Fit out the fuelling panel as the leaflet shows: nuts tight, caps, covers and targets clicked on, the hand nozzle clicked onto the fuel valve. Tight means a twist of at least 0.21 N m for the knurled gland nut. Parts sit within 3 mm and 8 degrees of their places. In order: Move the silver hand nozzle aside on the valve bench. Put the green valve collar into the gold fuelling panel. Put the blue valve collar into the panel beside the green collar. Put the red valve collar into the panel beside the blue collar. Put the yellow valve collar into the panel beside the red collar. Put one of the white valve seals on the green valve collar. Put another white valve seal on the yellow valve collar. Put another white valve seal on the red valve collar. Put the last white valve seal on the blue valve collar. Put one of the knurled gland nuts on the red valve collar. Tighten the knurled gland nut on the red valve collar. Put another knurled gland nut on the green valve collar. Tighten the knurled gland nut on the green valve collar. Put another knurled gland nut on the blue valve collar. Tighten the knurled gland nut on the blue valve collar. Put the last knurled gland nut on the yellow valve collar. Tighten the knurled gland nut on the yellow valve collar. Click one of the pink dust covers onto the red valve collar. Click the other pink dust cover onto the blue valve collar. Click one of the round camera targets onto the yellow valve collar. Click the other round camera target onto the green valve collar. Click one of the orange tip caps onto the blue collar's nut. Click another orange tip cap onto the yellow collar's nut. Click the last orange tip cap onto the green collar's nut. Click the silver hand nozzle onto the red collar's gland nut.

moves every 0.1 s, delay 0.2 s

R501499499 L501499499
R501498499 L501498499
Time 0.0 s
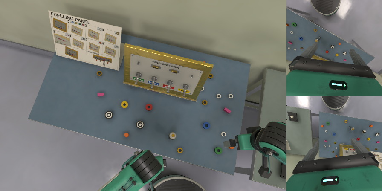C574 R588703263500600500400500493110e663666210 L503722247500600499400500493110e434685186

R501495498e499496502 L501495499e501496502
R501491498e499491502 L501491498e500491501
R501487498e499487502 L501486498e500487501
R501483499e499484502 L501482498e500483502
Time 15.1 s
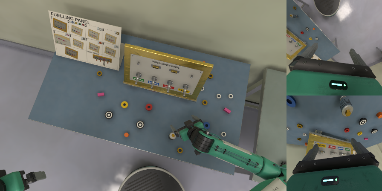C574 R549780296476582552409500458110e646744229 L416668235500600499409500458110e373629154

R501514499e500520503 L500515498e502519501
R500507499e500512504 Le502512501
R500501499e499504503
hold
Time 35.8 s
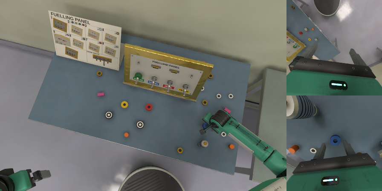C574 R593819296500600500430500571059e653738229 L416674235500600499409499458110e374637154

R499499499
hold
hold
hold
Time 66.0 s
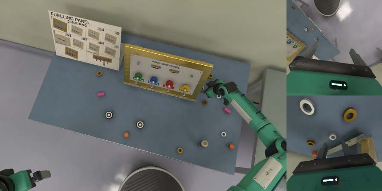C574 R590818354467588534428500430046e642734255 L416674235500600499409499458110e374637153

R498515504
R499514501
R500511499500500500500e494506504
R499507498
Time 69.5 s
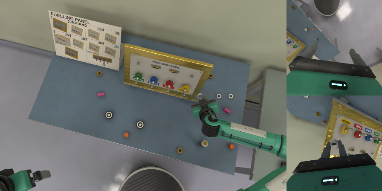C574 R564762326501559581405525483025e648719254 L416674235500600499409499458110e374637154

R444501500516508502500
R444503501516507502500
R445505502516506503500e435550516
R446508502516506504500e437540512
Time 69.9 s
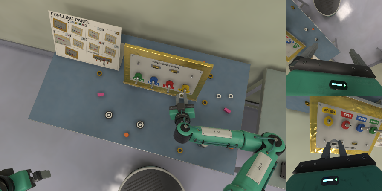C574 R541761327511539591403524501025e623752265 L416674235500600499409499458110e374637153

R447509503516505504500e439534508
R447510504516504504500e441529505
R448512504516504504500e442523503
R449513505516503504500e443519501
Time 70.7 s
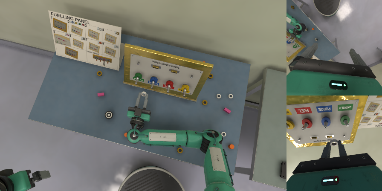C574 R495771332523495597403506523025e572774269 L415674235500600499409500458110e374637153

R498510522506501502500
R507505515
hold
hold
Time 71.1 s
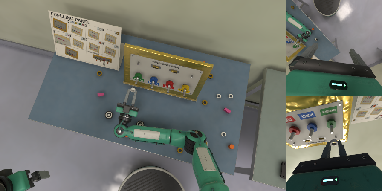C574 R487777340527482595404498527025e564774269 L415674235500600499409500458110e374637153

R501499500
hold
hold
R502500500
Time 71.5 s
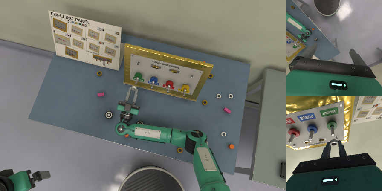C574 R488777341526482595404498526025e564774269 L415674235500600499409500458110e374637153

R503500500
hold
hold
hold
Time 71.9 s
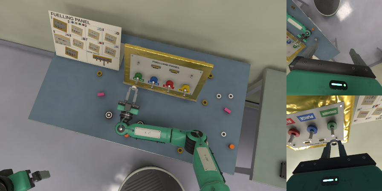C574 R488777341526482595404498527025e564774269 L415674235500600499409500458110e374637153

R503504505
R505507512499499500500
R506507515
R506505515
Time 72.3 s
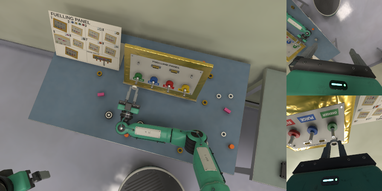C574 R489779343526483595403499526025e564774269 L415674235500600499409500458110e374637153

R506505516
R506505517
R506505518
R506505518
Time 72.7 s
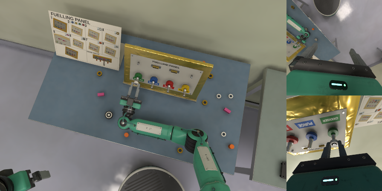C574 R491782351526483595403499526025e564773270 L415674235500600499409500458110e374637153

R505504514
R504503509
R502502504
hold
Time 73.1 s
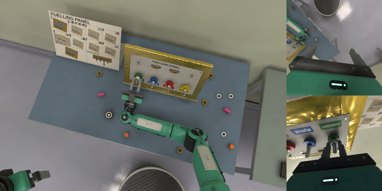C574 R493784357526483595403499526025e563771271 L415674235500600499409500458110e374637153

hold
hold
R501500501500500500513
hold
hold
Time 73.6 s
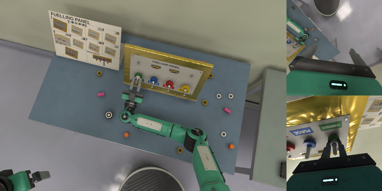C574 R493784357526483595403499526026e563771271 L415674235500600499409500458110e374637153

hold
R500497492499500501500e500499501
R496493479e503501499
R500488468496499501500
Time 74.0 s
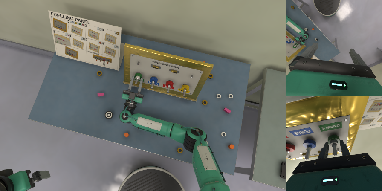C574 R492784356526483595403498526038e563771271 L415674235500600499409500458110e374637153

R511486463491499502500
R527486469487498504500
R542488480486497505500e550496496
R551490489487497505503e557490497
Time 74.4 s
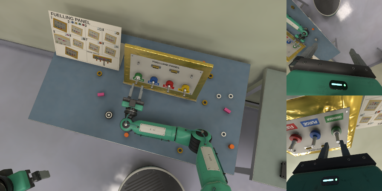C574 R496779343524496597403498524038e574773269 L415674235500600499409500458110e374637153

R554491492487497504500e558486495
R554493493487497503500e559483493
R554493493487497504500e559477492
R554494493486497504500
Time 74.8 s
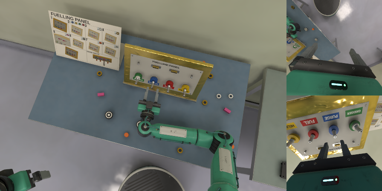C574 R518775339518517597402496519041e600768266 L416674235500600499409500458110e374637153

R554494493486496503500
R554496493486496503504
R555498494485497503500e555452487
R554500494484497502500e551444487
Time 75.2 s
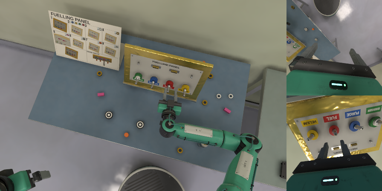C574 R541773336511537592401494514042e625753261 L416674235500600499409500458110e374637153

R554502494484497502500e547437485
R554504494483498502500
R554508495482498502500
R553513496481499502500
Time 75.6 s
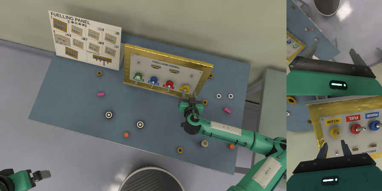C574 R564774333505558581401494511045e646727254 L416674235500600499409500458110e374637153

R553517497481500502500
R551520499481500502500
R550522501481501501500
R550524503481502501500
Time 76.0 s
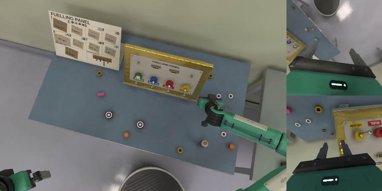C574 R586782333502578562401494511045e654702247 L416674235500600499409500458110e374637153

R549525504482503501500
R547526504482504501500
R546526505482504502500
R545527507483504502500
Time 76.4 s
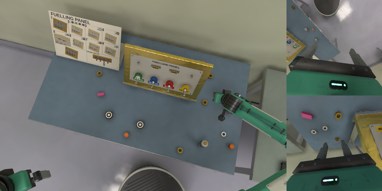C574 R608793335503592539401496516045e654699247 L416674235500600499409499458110e374637153

R544527508483505501500
R541530508483505501500
R538533507483505501500
R526533504486504501500
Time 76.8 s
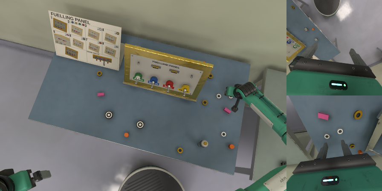C574 R627806339501599515403498523045e652713250 L416674235500600499409499458110e374637153

R511530500491502501500
R502521498496500500500
hold
R499500498
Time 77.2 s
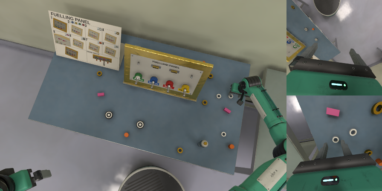C574 R634819341499600500404499527045e645728255 L416674236500600499409499458110e374637153

hold
hold
hold
hold
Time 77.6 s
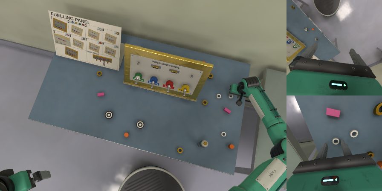C574 R634819341500600500404500527045e645728255 L416674235500600499409499458110e374637153

R499498498
R499497498
hold
hold
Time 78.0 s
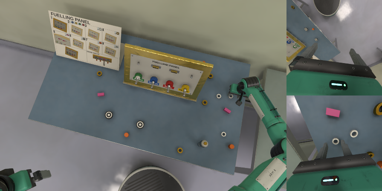C574 R634819340500600500404500527045e645728255 L416674235500600499409499458110e374637153

R499499499
R499500499
R498505502
R497510504
R497514502
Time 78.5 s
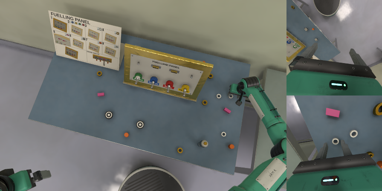C574 R634819341500600500404500527045e644729255 L416674235500600499409499458110e374637153

R499515500
R500512499
R500507498
R500502498
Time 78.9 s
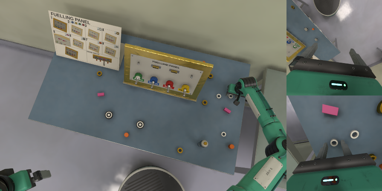C574 R633826342500600500404500527045e641734257 L416674235500600499409499458110e374637153

R500500499
hold
R499499499500500500460
R499498499500500500460
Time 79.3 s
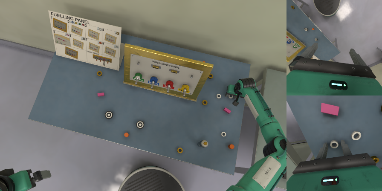C574 R633828342500600500404500527045e641735257 L416674235500600499409499458110e374637153

R499498498500500500460
R500498498501500500475
hold
hold
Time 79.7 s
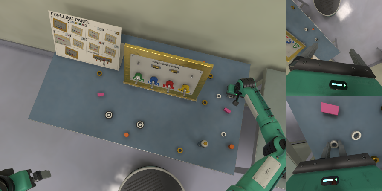C574 R633828342500600500404500527025e641735257 L416674235500600499409499458110e374637153

R499499499
hold
hold
R500484499501500500500e505488500
R498470499503500499500
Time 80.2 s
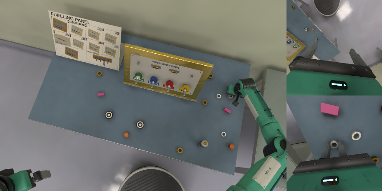C574 R633828342500600500404500527025e641735257 L416674235500600499409499458110e374637153

R488464496509500497500
R474467491514500496500
R464472488517500496500
R458478487518500496500
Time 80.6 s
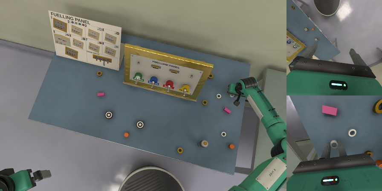C574 R630817341503599509404501527025e649721252 L416674235500600499409499458110e374637153

R455480487518500496500
R454479487518500496500
R455479486518500496500
R455480485517500496500
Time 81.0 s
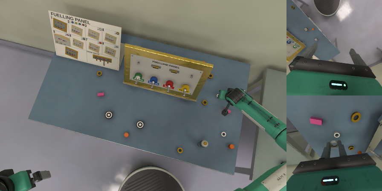C574 R612807336510593535404500527025e653711249 L416674235500600499409499458110e374637153

R455479486517499496500
R455478486518499496500
R454478486519500496500
R454477485519500495500
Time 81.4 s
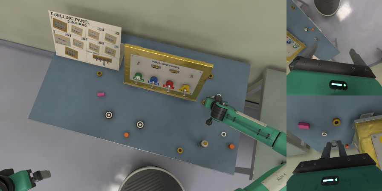C574 R592798330515581557403499526025e652715249 L416674235500600499409499458110e374637153

R455477485518500495500
R455478485517500495500e478549507
R454478484517500495500e472552508
R454478485518500495500e467553508
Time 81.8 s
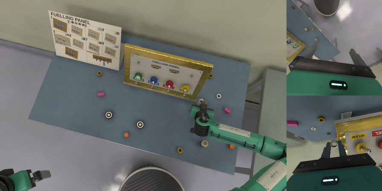C574 R573789324519562576403498526025e645733251 L416674235500600499409499458110e374637154

R457480490518500495500e464549508
R463484497517500495500e465540508
R481494509512500497500
R497502517506500498500
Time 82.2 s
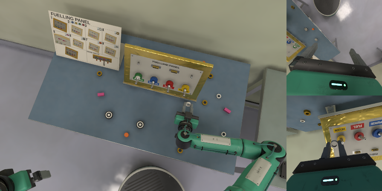C574 R554780319523539589403498526025e631753254 L416674235500600499409499458110e374637153

R504504513
hold
R501500499
hold
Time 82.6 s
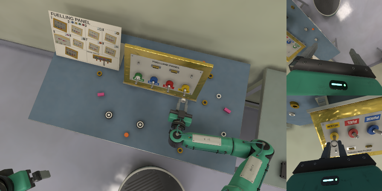C574 R552780325524531592403498526025e630754255 L416674235500600499409499458110e374637153

hold
hold
hold
R501500499
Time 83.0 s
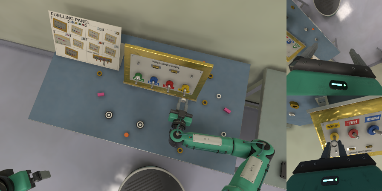C574 R552780325524531592403499526025e630754255 L415674235500600499409500458110e374637153

hold
hold
hold
R501499504
R502499510501500500500
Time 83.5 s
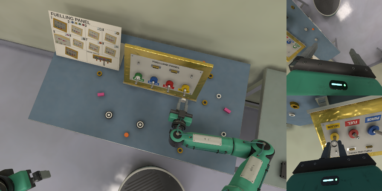C574 R552781325524531592403498526025e630754255 L416674235500600499409500458110e374637153

R503501513
R504503514
R505504516
R505504517
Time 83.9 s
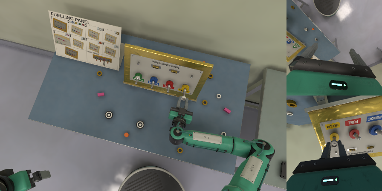C574 R553781329524530592403498526025e630754256 L416674235500600499409500458110e374637153

R505505518
R505505517
R504504514e498498505
R503503509e498498504
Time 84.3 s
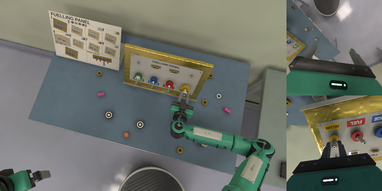C574 R555784337524530592403498526025e629753257 L416674235500600499409499458110e374637153

R502501504e498499502
hold
hold
hold
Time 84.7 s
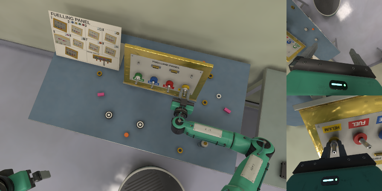C574 R556785340524531592403498526025e629752257 L416674235500600499409500458110e374637153

R501500501500500500513
hold
hold
hold
